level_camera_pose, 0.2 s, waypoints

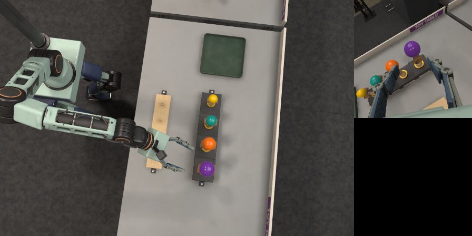R 21 1221 66, 68 69 -26, -41 6 -91, 74. Base. Camera 1499, 0 98 17, 100 0 0
R505805267568569474459506409074 B500500500

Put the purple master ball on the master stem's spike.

done
